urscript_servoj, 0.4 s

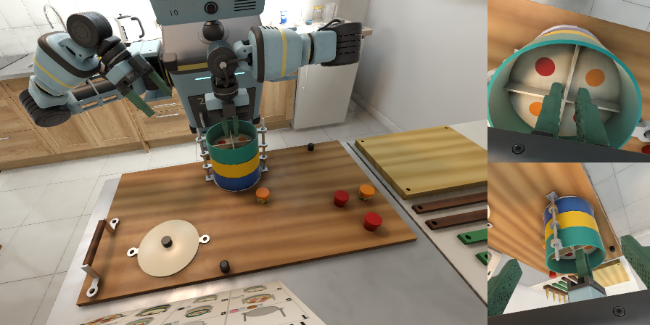R joints 113 58 -40 131 -63 93 -172, 352 -184 1139, 16 50 -85, -95 30 0, 110. L joints 136 15 -89 106 109 -90 91, 401 1 1032, 0 0 -100, 1 100 0, 16. Torso joints 393. Base. Camera 973 -30 1410, -75 8 -66, 16 98 -7
servoj([1.9676, 1.0172, -0.6986, 2.2922, -1.1022, 1.6316, -3.0040]) # right
rq_move(0) # right
servoj([2.3806, 0.2580, -1.5568, 1.8476, 1.8967, -1.5794, 1.5870]) # left
rq_move(217) # left
set_torso([0.393])
set_base([0.000, 0.000, 0.0000])

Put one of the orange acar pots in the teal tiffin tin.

servoj([1.9684, 1.0161, -0.6992, 2.2913, -1.1027, 1.6322, -3.0038]) # right
servoj([2.4334, 0.3157, -1.5156, 1.7081, 1.9497, -1.6872, 1.4009]) # left
rq_move(126) # left
